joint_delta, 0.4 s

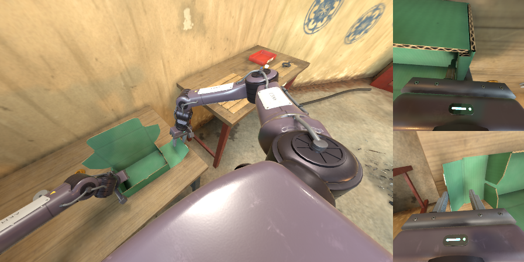R joints 78 49 -103 88 -59 4 129, 490 -214 70, 0 25 -97, 1 97 25, 52. L joints 69 38 -108 96 -39 -41 133, 517 136 24, 48 -1 -88, 1 100 0, 13. Torso joints 784. Base. Head -38 53. Camera 110 -48 707, 48 -37 -80, -61 -79 0

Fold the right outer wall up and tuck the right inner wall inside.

R493468520507501501531498 L491492487489532487487499 T498 B500500500
